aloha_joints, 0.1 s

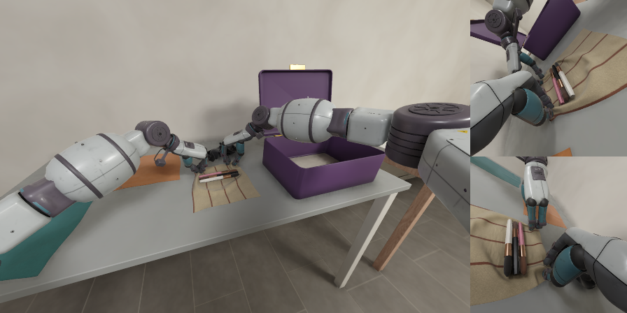R joints -44 139 74 70 128 -47 -45, 947 -200 822, 6 8 -99, 50 86 10, 9, tips 22 44 152, 30 73 154, 6 75 154. L joints 111 26 -65 81 81 -58 -42, 918 -42 823, 36 -5 -93, -11 99 -9, 0, tips 21 -53 152, 29 -70 155, 6 -62 152. Torso joints 238. Base. Head -16 28. Camera 278 -25 1213, 85 -24 -47, -28 -96 0
[1.946, 0.451, -1.141, 1.410, 1.421, -1.017, -0.727, 0.00, 0.021, -0.053, 0.152, 0.029, -0.070, 0.155, 0.006, -0.062, 0.152, -0.768, 2.426, 1.293, 1.223, 2.233, -0.828, -0.789, 0.08, 0.022, 0.044, 0.152, 0.030, 0.073, 0.154, 0.006, 0.075, 0.154, 0.238, 0.000, 0.000, 0.000, -0.281, 0.485]

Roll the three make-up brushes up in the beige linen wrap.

[1.946, 0.450, -1.141, 1.409, 1.420, -1.017, -0.727, 0.00, 0.025, -0.074, 0.143, 0.029, -0.050, 0.147, 0.006, -0.060, 0.151, -0.771, 2.428, 1.294, 1.219, 2.234, -0.828, -0.793, 0.00, 0.024, 0.061, 0.146, 0.029, 0.062, 0.150, 0.006, 0.069, 0.151, 0.238, 0.000, 0.000, 0.000, -0.281, 0.485]
